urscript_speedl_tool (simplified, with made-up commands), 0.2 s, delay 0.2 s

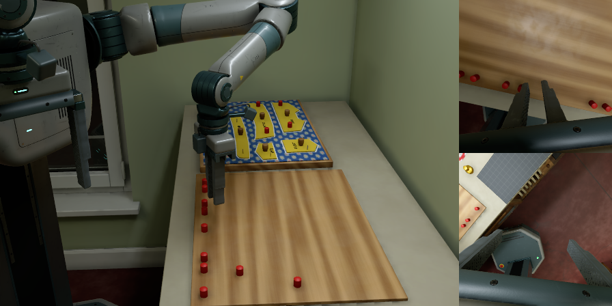R -271 347 625, 0 100 0, -79 0 -61, 128. L -41 602 1059, 0 100 1, 41 1 -91, 24. Base. Camera 677, -1 42 91, 100 2 0

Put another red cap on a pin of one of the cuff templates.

right: speedl(in_tool([0.000, 0.002, 0.000, 0.00, 0.00, 0.00]), a=5)
right: rq_move(0)
left: speedl(in_tool([-0.015, 0.012, 0.030, 0.00, 0.00, 0.00]), a=5)
left: rq_move(207)
set_base([0.000, 0.000, 0.00])
